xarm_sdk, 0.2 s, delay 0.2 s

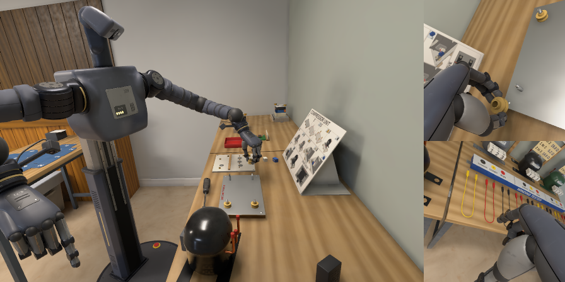R 431 -480 230, 0 0 -100, 100 0 0, 72, tips 15 -12 123, 15 105 124, 6 43 74, -10 40 66, -22 39 60. L 533 304 97, 0 0 -100, -92 40 0, 21, tips 15 -28 124, 23 -64 125, 6 -63 125, -10 -42 59, -22 -41 54. Base. Camera 873 -628 538, -48 82 -32, 88 48 -8
right.set_servo_cartesian([431.2, -480.3, 230.1, 179.9, 0.0, 90.0])
right.set_gripper_position(635)
right.move_thumb(15.1, -12.3, 123.0)
right.move_index(15.4, 105.3, 123.8)
right.move_middle(5.9, 43.5, 74.0)
right.move_ring(-10.3, 40.1, 66.5)
right.move_little(-21.6, 39.0, 60.2)
left.set_servo_cartesian([533.0, 303.8, 96.8, 179.9, 0.1, -113.3])
left.set_gripper_position(188)
left.move_thumb(15.3, -27.7, 124.4)
left.move_index(23.2, -64.4, 125.1)
left.move_middle(6.4, -63.4, 124.9)
left.move_ring(-9.7, -41.5, 59.3)
left.move_little(-21.5, -40.7, 53.9)
base.move(0.0, 0.0, 0.0)

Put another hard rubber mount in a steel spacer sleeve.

right.set_servo_cartesian([431.1, -480.2, 229.8, 179.9, 0.0, 90.0])
right.set_gripper_position(631)
right.move_thumb(14.9, -12.0, 123.1)
right.move_index(15.8, 105.6, 124.2)
right.move_middle(5.9, 43.5, 73.9)
right.move_ring(-10.4, 40.1, 67.1)
right.move_little(-21.4, 39.0, 60.0)
left.set_servo_cartesian([552.5, 260.3, 98.2, 180.0, 0.2, -113.3])
left.set_gripper_position(57)
left.move_thumb(14.3, -33.7, 123.4)
left.move_index(22.8, -61.4, 124.4)
left.move_middle(6.3, -60.6, 124.2)
left.move_ring(-9.9, -41.1, 59.5)
left.move_little(-20.9, -39.9, 54.7)
